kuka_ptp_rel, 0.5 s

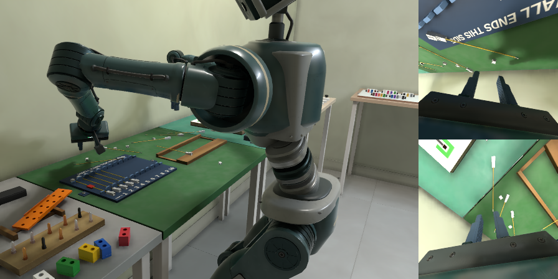R joints 76 41 -62 61 -108 101 138, 580 -357 115, 0 1 -100, -85 53 0, 24. L joints 100 31 -128 89 62 -17 -131, 614 97 56, 57 -43 -70, 60 80 -1, 40. Torso joints 349. Base. Camera -275 868 446, 46 -83 -30, -87 -50 4

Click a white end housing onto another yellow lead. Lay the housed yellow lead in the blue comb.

R: PTP_REL {A1 -4.17, A2 -7.13, A3 -1.81, A4 4.27, A5 -1.91, A6 -3.35, A7 10.92}
R: GRIP(39.5)
